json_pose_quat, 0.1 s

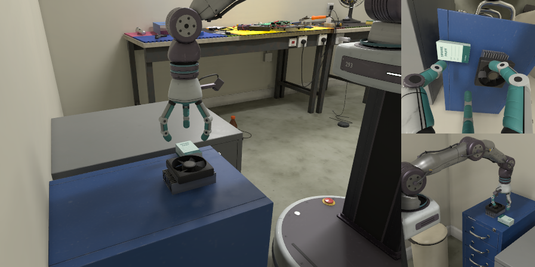R 548 -94 710, 1 0 -100, 38 92 0, 77, tips 0 -46 123, 39 22 123, -39 22 123. Camera 772 485 983, -37 -83 -41, -91 42 -2
{"arm": {"position": [0.548, -0.094, 0.710], "rotation": [0.006, 0.195, 0.981, 0.000], "gripper": 0.077, "thumb": [0.000, -0.046, 0.123], "index": [0.039, 0.022, 0.123], "middle": [-0.039, 0.022, 0.123]}}

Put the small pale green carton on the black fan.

{"arm": {"position": [0.540, -0.112, 0.709], "rotation": [0.003, 0.122, 0.993, 0.000], "gripper": 0.079, "index": [0.040, 0.023, 0.123], "middle": [-0.040, 0.023, 0.123]}}
